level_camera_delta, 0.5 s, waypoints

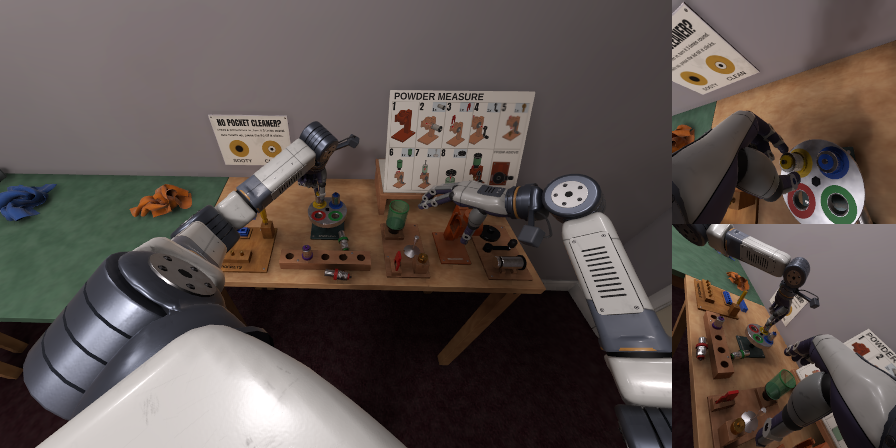R 242 429 412, -26 94 22, -71 -34 62, 96, tips 15 -12 123, 21 106 124, 4 106 125, -13 107 122, -28 104 102. L -53 536 635, 9 98 -17, 42 -20 -89, 16, tips 15 -25 125, 15 -68 125, 6 -44 74, -10 -40 66, -21 -39 60. Base. Head 42 47. Camera 1485, 0 73 69, 100 0 0

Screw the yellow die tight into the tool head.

R500500500 L501502498499394500499t500501500i500500501m500500500r500500500l500500500 B500500500 E499500
